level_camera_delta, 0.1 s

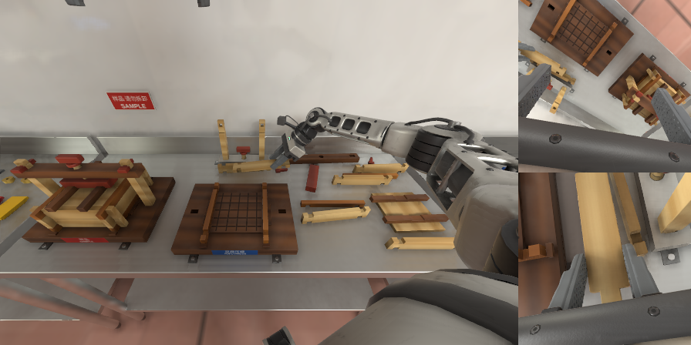R 54 410 516, -62 79 2, -2 -3 100, 39. L -119 -16 260, 0 100 0, -91 0 -43, 110. Base. Head -25 42. Camera 488, 0 67 74, 100 0 0

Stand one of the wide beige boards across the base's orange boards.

R501459500507492470461 L500500500 B500500500
